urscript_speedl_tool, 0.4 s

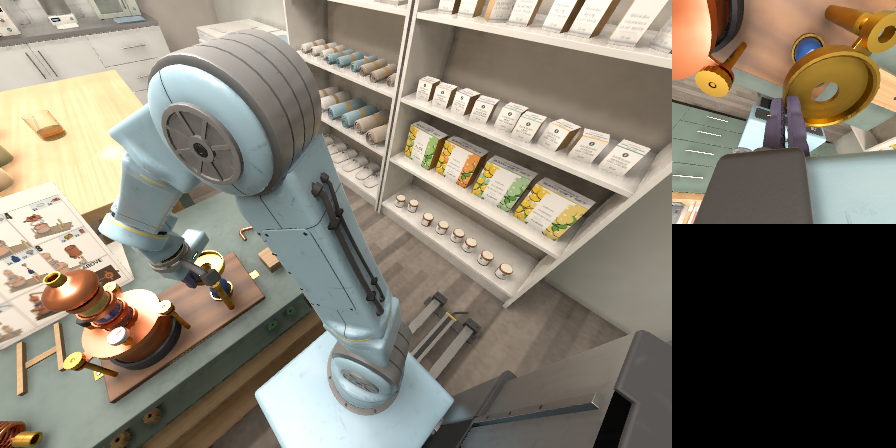R -311 494 270, -1 100 1, 20 -1 98, 4. Base. Camera 643, 0 75 66, 100 0 0

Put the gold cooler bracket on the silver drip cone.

speedl(in_tool([0.003, -0.002, 0.035, -0.02, 0.01, 0.01]), a=5)
rq_move(255)
set_base([0.000, 0.000, 0.000])
